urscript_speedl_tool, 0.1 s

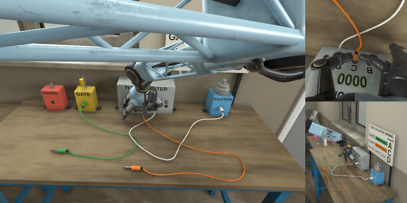R -15 489 689, 6 90 42, -100 9 -5, 16, tips 0 -21 159, 30 101 173, 0 18 161, -30 101 173. Base. Camera 1342, 2 54 84, 100 -4 0

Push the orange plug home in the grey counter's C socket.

speedl(in_tool([0.009, 0.001, -0.003, -0.02, 0.00, -0.04]), a=5)
rq_move(227)
set_thumb([0.000, 0.000, 0.000])
set_index([0.000, 0.039, -0.032])
set_middle([0.000, 0.000, 0.000])
set_ring([0.000, 0.045, -0.034])
set_base([0.000, 0.000, 0.00])
